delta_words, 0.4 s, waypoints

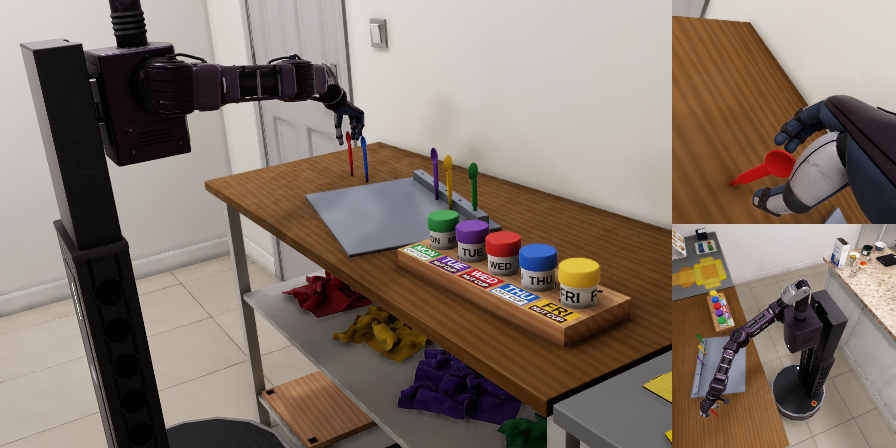R -7 442 1902, 0 100 0, 66 0 75, 43, tips 13 9 105, 20 64 105, 5 65 105, -8 34 56, -18 33 50. Base. Camera 549, -3 34 94, 100 9 0

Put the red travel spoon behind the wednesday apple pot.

R down 14 close 14t500507500i500493500m500492500r500500500l500500500 B500500500
